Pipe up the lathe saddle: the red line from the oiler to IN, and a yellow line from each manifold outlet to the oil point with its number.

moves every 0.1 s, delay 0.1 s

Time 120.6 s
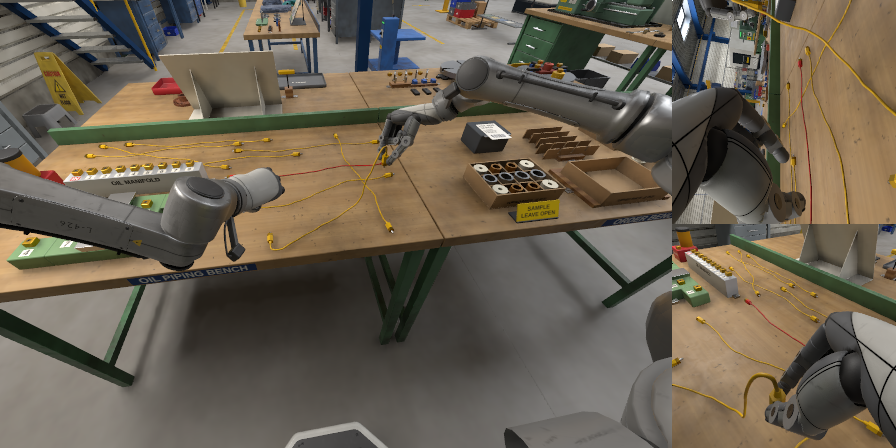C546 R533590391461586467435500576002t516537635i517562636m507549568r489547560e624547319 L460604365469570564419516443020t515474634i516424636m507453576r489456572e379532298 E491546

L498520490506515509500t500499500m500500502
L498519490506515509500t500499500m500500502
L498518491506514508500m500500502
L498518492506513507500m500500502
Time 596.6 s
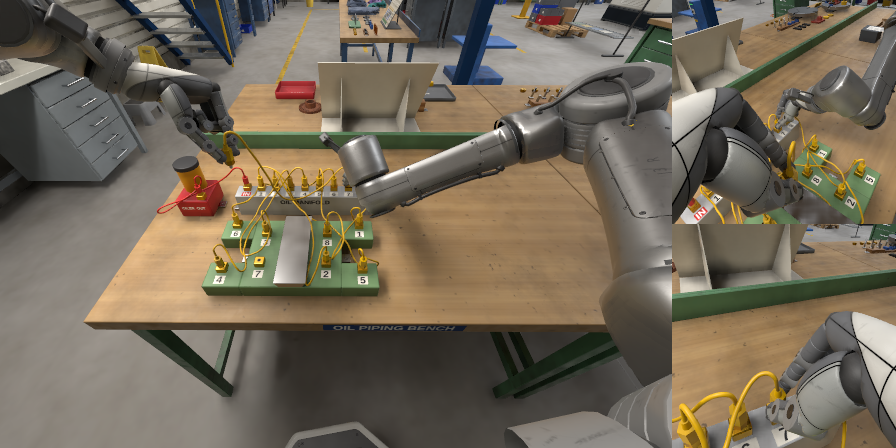C546 R512610395465587535566496575000t517539634i517562636m507548566r489547560e594541337 L459558345542586470442500418002t516464635i517440637m507451568r489453560e363526275 E491546

Rt503530486i506468484m500500502r500499501 Lt495477492
R501502499t501512495i502487494m500499507r500498505 Lt495477492
Rt499495500i500505499m500499511r500497510 Lt495477492
Rt499491500i499508499m499500512 Lt495477492
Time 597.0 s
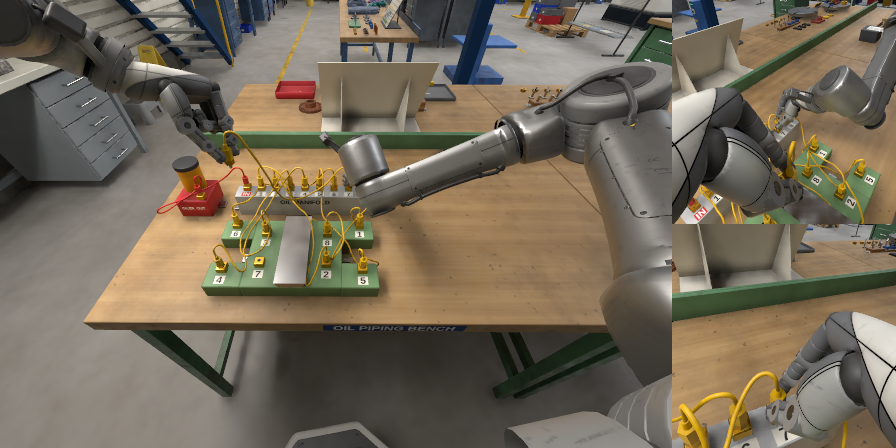C546 R512610394465587535566496575000t517539634i517564636m507546569r489545564e595541337 L459558344542586470442500418002t516464635i517440637m507451568r489453560e363525274 E491546

Rt498490501i499507500m499502510r500499505 Lt495477492
Rt499494501i499505500m499503508r500500502 Lt495477492
R505500501t500499500i500501500m500504507 Lt495477492
R507498500i500499500m500504507 Lt495477492
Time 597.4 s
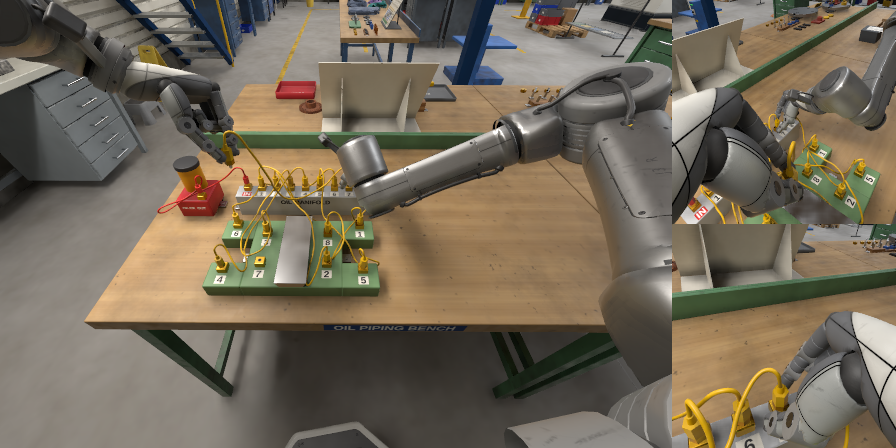C546 R511610394465587535566496575013t515529635i516572635m506545578r489543571e595541337 L459558344542586470442500418002t516464635i517440637m507451568r489453560e364525275 E491546

R508493498m500503505 Lt495477492
R510487496m500504505 Lt495477492
R513480494499499500500m500504504 Lt495477492
R515475492498498498500m500501500 Lt495477492
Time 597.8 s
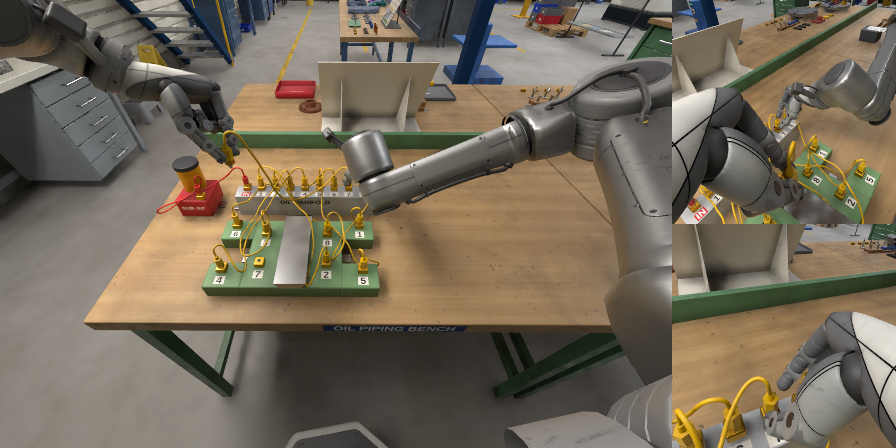C546 R514607393464587535566497575013t515530634i517571636m507548584r489543571e597540336 L459558344542586470442500418002t516464635i517440637m507451568r489453560e363525274 E491546

R517472491498497497500m500500498e516476488 Lt495478492
R519469492498496495500m500498496 Lt495478492
R523468493497494493500m500499498 Lt495477492i504522491
R527467495496492492500 L501501499t495477492
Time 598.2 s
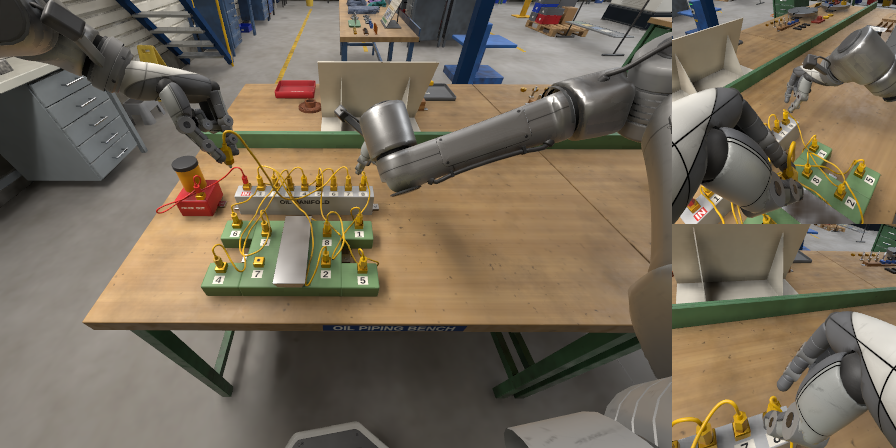C546 R522594390468590530561495579013t515530634i516570635m507548581r489543571e604530330 L459558344542586470442500418002t516464635i517440637m507451568r489453560e363525274 E491546

R530468496495491490500m500499499 L501505499t495477492
R530471496494491489500e516476480 L501510498t495477492
R529476496494490488500e514479481 L501517498t495477492
R528481496495490488500e513485483 L501523497t495477492
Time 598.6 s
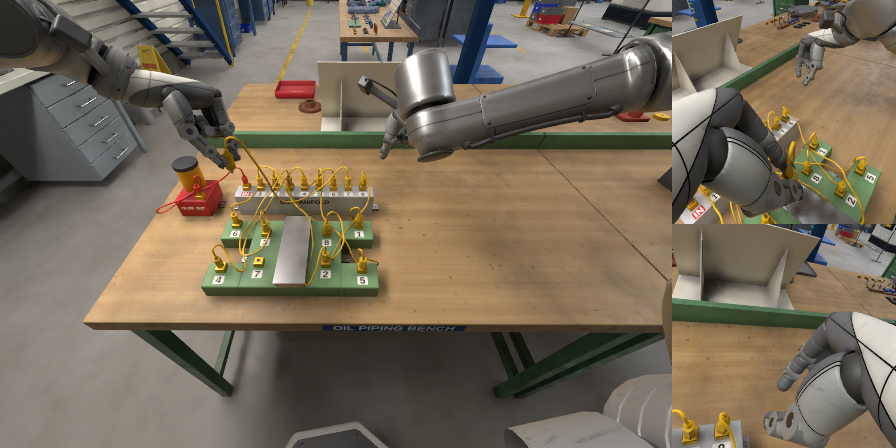C546 R534582388478596520549493587012t515530634i516570635m507547580r489543571e613519321 L459561344542586470442500418002t516464635i517440637m507451568r489453560e362526274 E491546

R528487497495490487500e511489486 L502530497t495477492
R528491497494489486500 L502536498t495477492
R527493496494489486500 L502539497t495477492
R527495496495489486500 L502541497t495477492
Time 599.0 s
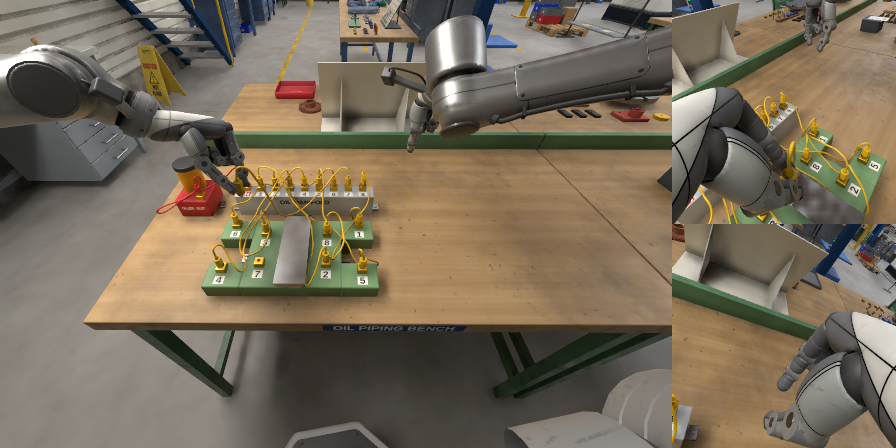C546 R547577386495599509533493594012t515530634i516570635m507547580r489543571e619514314 L460576343542586470442500419002t516464635i517440637m507451568r489453560e362531275 E491546

R526495495495489486500 L502540496t495477492
R525495496495490487500 L502538496t495477492e500516505
R523495496495491488500 L502536497t495477492e501513505
R523495496496491488500 L502535497t495477492
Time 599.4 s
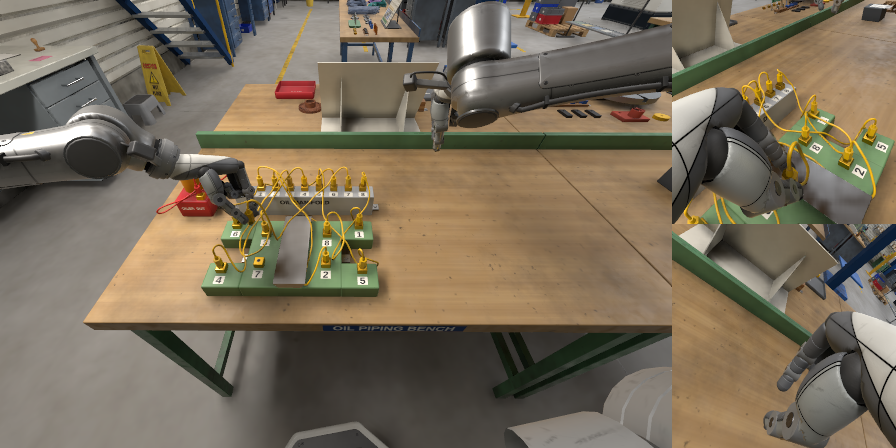C546 R559575385514599502516495599012t515530634i516570635m507547580r489543571e623512309 L461593342542586470442500419002t516464635i517440637m507451568r489453560e361539276 E491546

R520496496496492489500 L501530497t495476491i504524490
R516497497497494491500e501495497 L501523498t495477492i504522491
R511498497498496494500 L501517498t495477492
R507498498499497496500 L500510498t495477492
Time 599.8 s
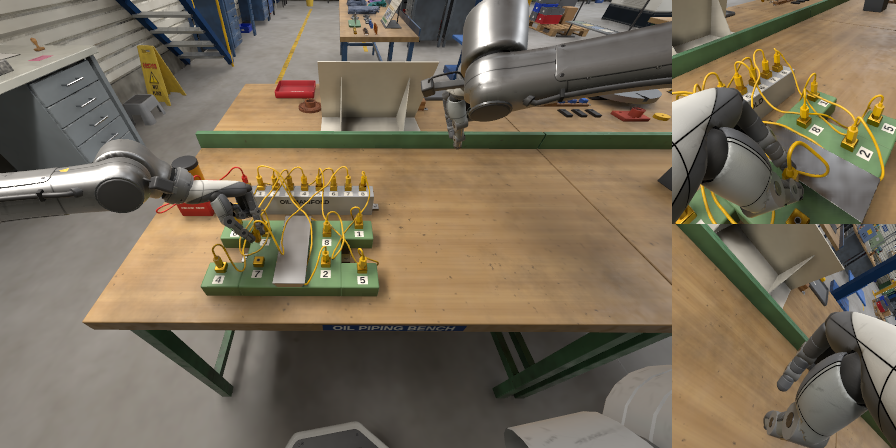C546 R568574384528596500505499600012t515530634i516570635m507547580r489543571e625511306 L461605342542586470442500419002t516464635i518440637m507451568r489453560e361544277 E491546

R504499498499498498500 L500504499t495477492
Lt495477492
L500499499t495477492
Lt495477492
Lt495477492
Lt495477492
